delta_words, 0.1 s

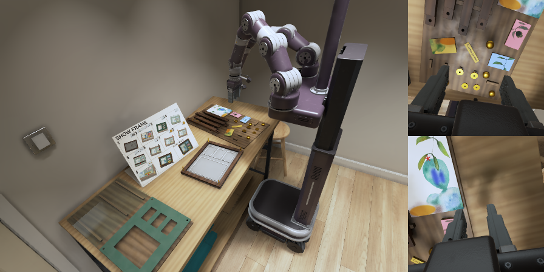R 149 769 1462, -9 99 8, 68 1 74, 32. L 131 652 1245, -3 100 1, 60 1 80, 76. Base. Camera 870, -6 60 80, 100 9 0

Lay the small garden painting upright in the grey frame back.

R right 1 down 16 away 1 tipaway 0 L left 31 down 35 away 21 tipaway 1 cw 2 tipleft 1 B500500500
